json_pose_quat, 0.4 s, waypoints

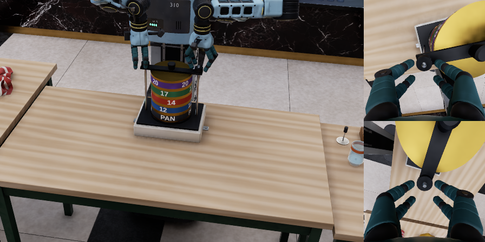R 357 -48 277, 0 0 -100, 94 33 0, 37, tips 19 -26 131, 19 27 131, -19 26 131, -19 -27 131. L 329 175 277, 0 1 -100, -20 -98 -1, 38, tips 19 27 131, 19 -27 131, -19 -27 131, -19 27 131. Base. Camera 1892 354 1145, -80 -12 -58, -17 98 3
{"right": {"position": [0.357, -0.048, 0.277], "rotation": [0.000, 0.579, 0.815, -0.001], "gripper": 0.037, "thumb": [0.019, -0.026, 0.131], "index": [0.019, 0.027, 0.131], "middle": [-0.019, 0.026, 0.131], "ring": [-0.019, -0.027, 0.131]}, "left": {"position": [0.329, 0.175, 0.277], "rotation": [0.003, -0.995, 0.102, 0.001], "gripper": 0.038, "thumb": [0.019, 0.027, 0.131], "index": [0.019, -0.027, 0.131], "middle": [-0.019, -0.027, 0.131], "ring": [-0.019, 0.027, 0.131]}, "base": [0.000, 0.000, 0.000]}

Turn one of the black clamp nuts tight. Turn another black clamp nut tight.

{"right": {"position": [0.358, -0.046, 0.277], "rotation": [0.000, 0.579, 0.815, 0.000], "gripper": 0.020, "thumb": [0.019, -0.019, 0.131], "index": [0.019, 0.017, 0.131], "middle": [-0.019, 0.018, 0.131], "ring": [-0.019, -0.017, 0.131]}, "left": {"position": [0.329, 0.174, 0.276], "rotation": [0.003, -0.995, 0.103, 0.002], "gripper": 0.022, "thumb": [0.019, 0.018, 0.131], "index": [0.019, -0.020, 0.131], "middle": [-0.019, -0.020, 0.131], "ring": [-0.019, 0.018, 0.131]}}
